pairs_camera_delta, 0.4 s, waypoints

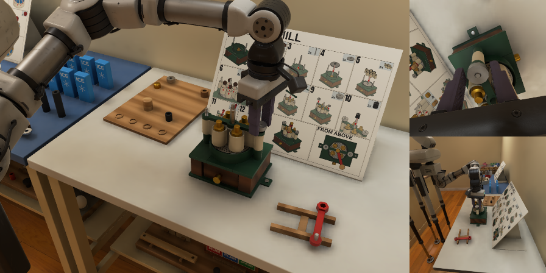R 116 -25 849, 1 80 60, -65 46 -60, 35. Base. Camera 645, -1 -80 -60

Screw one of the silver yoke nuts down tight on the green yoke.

rotation rx=+0.1 ry=+0.1 rz=+0.1 grip=-35 | base forward=+0 left=+0 turn_left=+0.0
